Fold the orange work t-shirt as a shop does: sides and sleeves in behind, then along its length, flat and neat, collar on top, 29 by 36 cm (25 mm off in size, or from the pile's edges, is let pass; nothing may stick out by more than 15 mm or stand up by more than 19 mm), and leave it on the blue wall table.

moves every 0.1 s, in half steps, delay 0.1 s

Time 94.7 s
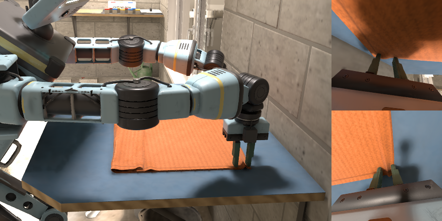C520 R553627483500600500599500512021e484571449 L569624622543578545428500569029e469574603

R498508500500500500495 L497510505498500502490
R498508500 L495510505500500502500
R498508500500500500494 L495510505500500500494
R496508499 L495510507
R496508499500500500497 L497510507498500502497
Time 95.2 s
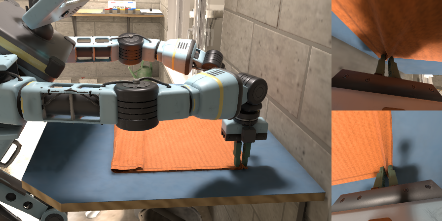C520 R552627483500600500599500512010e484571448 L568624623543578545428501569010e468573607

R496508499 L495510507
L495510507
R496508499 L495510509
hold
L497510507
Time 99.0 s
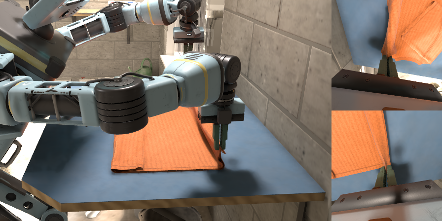C520 R537613481505600501599495511006e478564429 L523586618503598519400504496004e451548635

hold
hold
hold
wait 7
R493498497499500494500 L481500497495492495500
R485496494500498490500 L465504494490482489500
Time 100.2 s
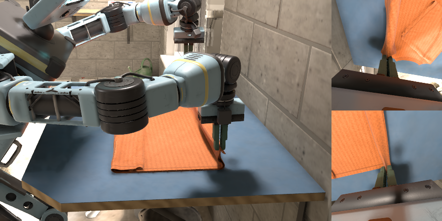C520 R537613481505600501599495511006e478564429 L523586617503598519400504495004e451549635

R481498493500498490500 L456512493486478488500
R481502493501500492500 L458522493486478490500
R483508495501502492500 L460532492488476490500e461516545
R483512497501500492500 L458536493488476490500e458514543
R483514497501500492500 L456538493490476489500
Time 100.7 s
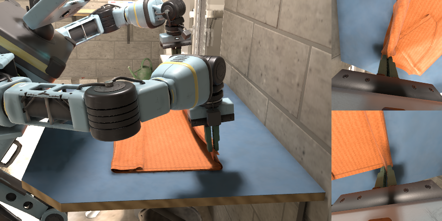C520 R532614480514599501598486512006e474564422 L512592615511599510404513474004e442552647

R482514499501500492500 L459540495492476491500
R481516497503500491500 L459542497497476492500
R481516497503500491500 L459542499501476494500
R483518497501500492500 L459542497503478493500
R484520499501500492500 L459544499505476493500
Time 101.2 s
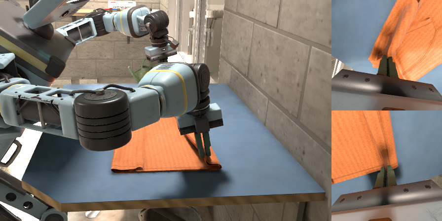C520 R527618479522597502597477511006e471566416 L500603614517598510414520453004e432557656

R484520499501500492500 L459544499505476493500
R483518497501500492500 L459544497503476495500
R486516498501500492500 L457546499503476495500
R490512500501500492500 L457546499505476493500
R494508499501500492500 L459546499505476493500e487508508
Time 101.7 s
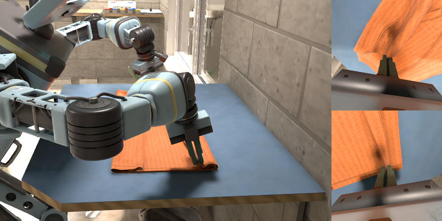C520 R523623479530595503595470511006e468569411 L489615613520596518428527437003e427562660

R498502498501500494500e492498491 L461542498505478495500e494508501
R500500500501500496500e495492495 L476524500504486497500
Re497498496
L500502500
hold
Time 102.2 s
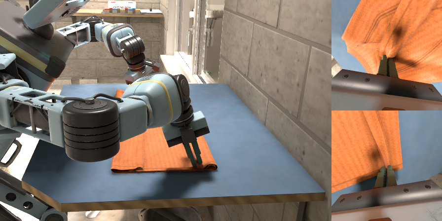C520 R523624479534594504593466511006e466569409 L482622613521595523437531429003e425564661

hold
hold
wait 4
R500500500501500504500 L520478501498512502500
R500500500499500506500 L541454501495522507500
R504496501499500508500 L549444500493528507500
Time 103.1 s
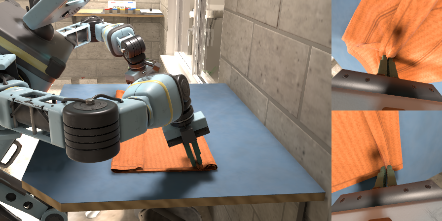C520 R523623479533594504594467511006e467569410 L484621613521595522434530431003e425564661

R506494501499500508500 L549446500493528507500
R510488500499500508500 L549446502495528507500
R512484502499500506500 L549448504495528507500
R514482502499500506500 L549448502495528507500e523474480
R514484502499500508500 L549450502497528507500
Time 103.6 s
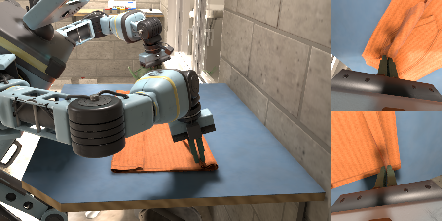C520 R525621479526596503596473511006e469568412 L497606614518598511417521449003e430559658

R516482501499500508500 L549450504499528508500
R516484501499500506500 L547454504502528510500
R517484503499500506500 L548454506508528511500
R516486501499500508500 L548456508512526512500
R514486502499500508500 L548462508514526512500
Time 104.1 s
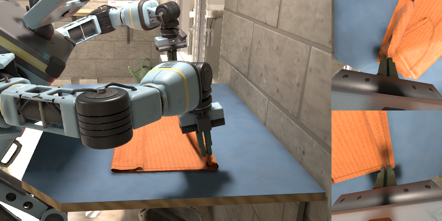C520 R529616479520598502597480511006e472566417 L510593615511599508405513472003e439553649

R514488502499500506500 L548470508516528512500
R514488502497500507500 L550482510518528509500
R516490501499500508500 L550492510516526510500
R517494503499500508500 L550508510516526510500
R516496501499500506500 L550522508517526507500
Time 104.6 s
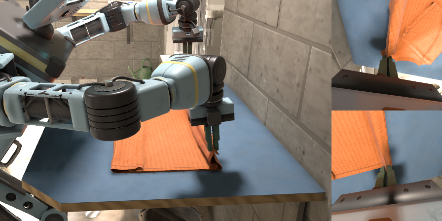C520 R533613480512599502599488511006e475564422 L524586618504598520400505498003e452548634

R514496502499500506500 L552534508519526503500
R514498502499500506500 L554538507518526499500
R517500503499500506500 L554546509516528497500
R516502501499500508500 L554548507515528495500
R514504502499500508500 L554552507515528495500
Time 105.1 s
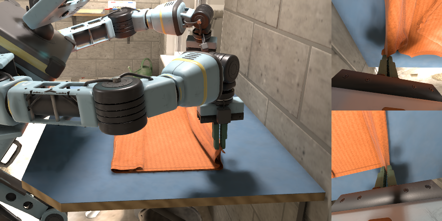C520 R537612480506600501599494511006e478564428 L538594620508594534403500522003e460552622

R514506502499500506500 L549548504515526493500
R508506501499500504500 L531530503509516494500
L511510502504506497500
R500498500
hold
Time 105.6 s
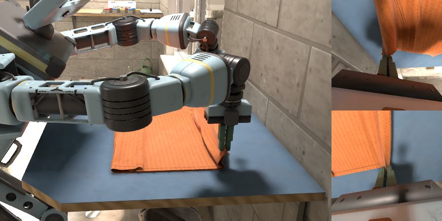C520 R540614481500600500599500512006e480564433 L548604621517590541408500539003e464558618

hold
hold
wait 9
L496500499498500500500
R498500500 L476498500492490503500
R498500498 L452496502485478507500
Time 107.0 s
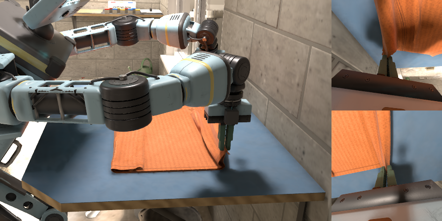C520 R540613481501600500599499512006e480564433 L547604621517590540408500539003e463558618

R496500499498500500500 L439494502481474507500
R496500499 L439494498481474505500
R494500499 L440498494483472505500
R493500497 L440502492483472505500e469496546
R491502495502500498500e493496485 L440506490482474501500e462498553
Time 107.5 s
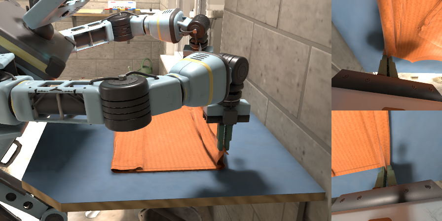C520 R539613480500600499599500512006e479564432 L532603621505596529401500517003e457556630

R489502496501500494500 L440510490481474495500e457502560
R485504496500500490500 L442514489480474491500
R484508499502500488500 L443518489480474491500
R483512497502500488500 L443522487482472489500
R483512497502500489500 L443522489484472486500
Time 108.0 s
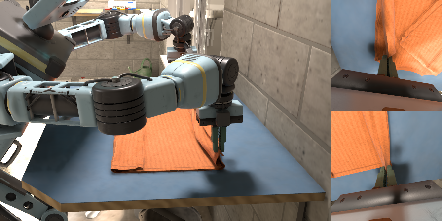C520 R536615480507600500599493512006e476564426 L516606618505599513400506492003e445557645

R481514497502500489500 L442524491486472488500
R482516499500500490500 L444524491490474487500
R482518499500500488500 L444526491496474488500
R482516499502500488500 L444528493500472490500
R483514497502500488500 L448526494505472491500
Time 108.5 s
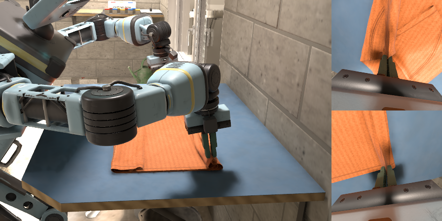C520 R531619479518598501598482512006e473566419 L501613615516599505407516467003e431562658

R484514499502500489500 L453522496505472491500e474502514
R486514500502500489500 L457522497505472491500e478500512
R488512500502500488500 L461520496505472491500
R490512500500500488500 L465518496507472493500
R492506501500500490500 L471514497507474493500
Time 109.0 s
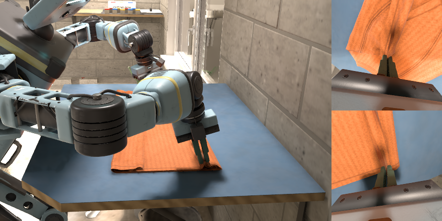C520 R527622479529596503595471511006e469568413 L488619613522597514420526445003e424564662

R496504501501500494500 L484510499503484495500
hold
hold
L500500500
hold
hold
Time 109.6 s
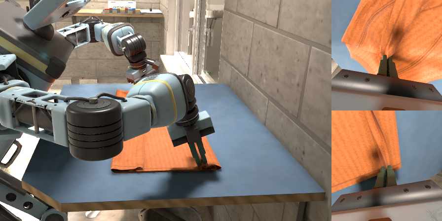C520 R526623479534594504593466511006e468569411 L484621613523595520429530437003e424565662

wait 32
R500502500500500500510 L500500500502500500513
R498502500500502502520 L498502498502500502523
R492502499501502506500 L493504493499500506500
R484500499500500510500 L486502488493500509500
R479500497498500512500 L483500484490500512500
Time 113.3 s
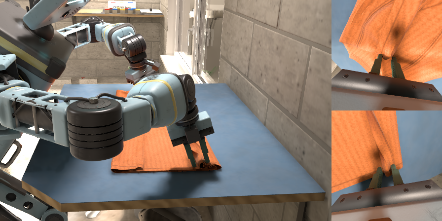C520 R524623479530595504595470510026e468569411 L483621611519596518428527436026e425565662

R478498500498500514500 L481502485488500512500
R473500498497500519500 L477502481486500514500
R469500497497500521500e503488506 L474502478484498517500
R467500497498500514500 L472500476488500514500
R467500497499500508500 L470500475493500509500
